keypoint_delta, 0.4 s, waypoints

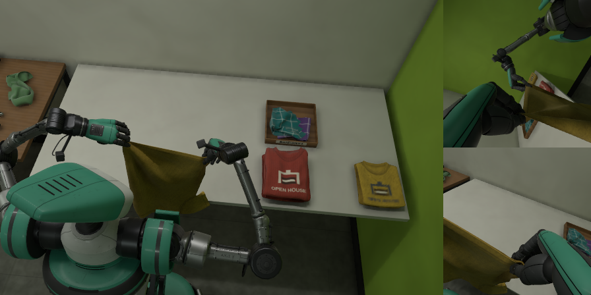R -30 1141 735, -41 91 -8, 1 9 100, 0, tips 15 43 124, 22 53 127, 2 48 125, -13 47 122, -28 49 109. L -293 1041 737, 44 83 35, -88 33 33, 0, tips 18 -45 125, 22 -57 127, 5 -46 125, -13 -47 121, -27 -49 109. Base. Camera 2262, 2 82 57, 100 -2 0

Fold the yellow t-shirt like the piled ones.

R456497517517508512516506513t506538476i496474488m503491494r500501500 L461517511488507493497503494t502460476i497528487m500511493r500500500l500500500 B500500500
